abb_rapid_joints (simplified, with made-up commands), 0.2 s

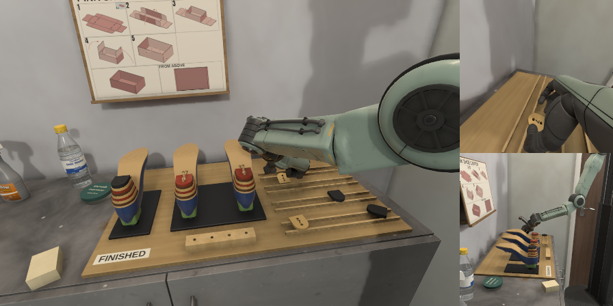R joints -1 15 60 -49 -71 139, 623 -156 48, 48 -19 -85, -37 -93 0, 33, tips 21 20 132, 21 92 134, 8 52 89, -14 48 80. Torso joints 827. Base. Camera 144 282 423, 80 -41 -43, -47 -88 -5
MoveAbsJ [-1.0,15.1,59.7,-49.2,-71.0,138.7], v10, fine, tool0;
g_MoveTo 33.0;
Set_thumb [20.8,20.3,132.5];
Set_index [21.2,92.3,134.4];
Set_middle [8.3,52.4,88.9];
Set_ring [-13.7,48.4,79.6];
Set_torso [827.0];
Set_base [0.0,0.0,0.0];

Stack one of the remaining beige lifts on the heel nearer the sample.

MoveAbsJ [-1.1,16.2,55.0,-50.2,-68.6,141.5], v100, fine, tool0;
g_MoveTo 28.9;
Set_thumb [21.8,24.3,128.5];
Set_index [22.2,88.8,130.4];
Set_middle [8.3,52.4,88.7];
Set_ring [-13.7,48.4,79.7];
Set_base [0.1,0.0,0.0];
